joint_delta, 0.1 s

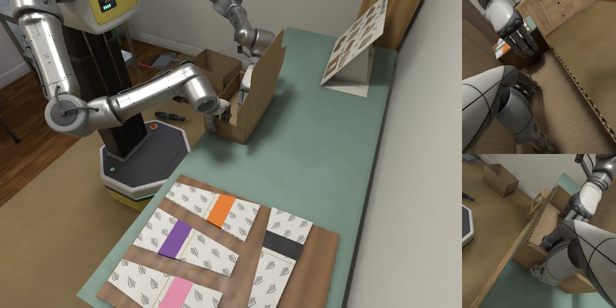R joints 37 40 -40 102 77 -76 -40, 588 -145 840, 0 -6 -100, 1 100 -6, 5, tips 17 41 133, 24 62 135, 6 63 135, -12 63 132. L joints 45 33 -51 93 74 -62 -32, 622 46 818, 1 -2 -100, -10 99 -2, 99, tips 9 7 133, 25 -108 135, 6 -108 136, -11 -109 132. Torso joints 752. Base. Camera 947 -753 1525, -28 58 -76, 90 44 0

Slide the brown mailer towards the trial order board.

R501500500498501500499495t500518493i499489496m500498499r500496499 L504495494491495496505501t500500500i500501500m498498501r500500500 B503498500
